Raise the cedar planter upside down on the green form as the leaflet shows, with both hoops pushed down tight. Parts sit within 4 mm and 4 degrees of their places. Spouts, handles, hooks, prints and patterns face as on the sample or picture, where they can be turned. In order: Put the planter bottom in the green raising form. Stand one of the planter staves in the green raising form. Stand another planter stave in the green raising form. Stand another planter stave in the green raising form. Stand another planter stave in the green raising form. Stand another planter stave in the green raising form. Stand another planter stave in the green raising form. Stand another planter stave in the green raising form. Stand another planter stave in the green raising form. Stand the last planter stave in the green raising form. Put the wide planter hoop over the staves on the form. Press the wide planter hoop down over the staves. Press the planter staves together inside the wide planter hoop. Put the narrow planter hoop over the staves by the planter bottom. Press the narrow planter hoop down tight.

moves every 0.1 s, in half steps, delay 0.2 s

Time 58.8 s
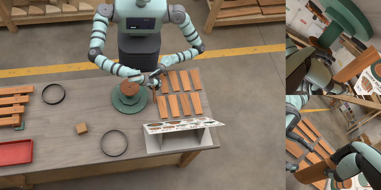C563 R530837430515599493599486510011t513525604i519549605m504549605e445809473 L535853447508501400600501508061t513498605i518424606m504424605e617859528

R430504424492496516500 L509498486533498504500
R422498434494492516500 L509500486535498505500
R411492460500484516500 L510500488536500504500
R402488487507478514500 L509498486536500504500
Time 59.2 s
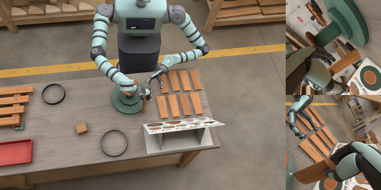C563 R514838413504599489599498515011t513525604i519549605m504549605e451804472 L537855443508525404600501509061t513498605i518424606m504424605e621850520

R394490503511478509500 L510498485536498504500
R392496518512478505500 L510500485536498504500
R396502529512474502500 L507500485536500504500
R406506536510472500500e458522504 L507500485536500504500
